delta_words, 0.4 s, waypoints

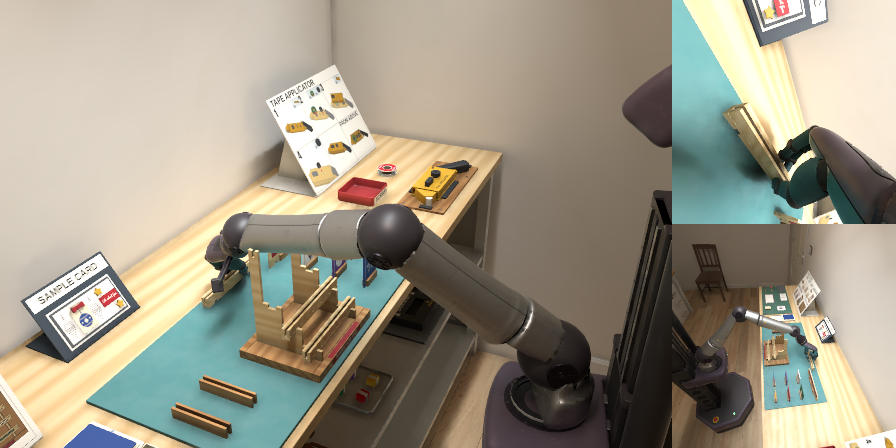R -238 758 1213, 28 81 52, -88 0 47, 11, tips 15 31 124, 23 57 126, 7 57 125, -10 41 57, -22 41 52. Base. Camera 796, -1 47 88, 100 2 0

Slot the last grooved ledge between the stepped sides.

R right 20 up 82 near 17 tipaway 1 tipleft 1 close 11t501512496i499493497m499494497r499501499l501499501
